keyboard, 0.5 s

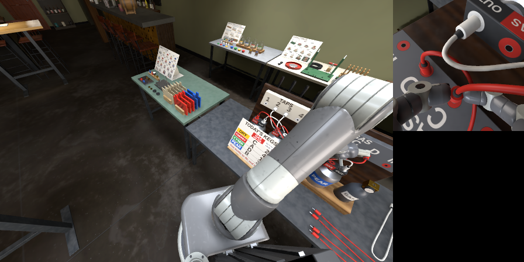R 804 618 353, 83 55 13, -53 68 50, 11, tips 0 -20 158, 30 95 176, 0 14 159, -30 107 171. Base. Camera 1669, 0 77 64, 100 0 0

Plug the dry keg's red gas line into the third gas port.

> x11
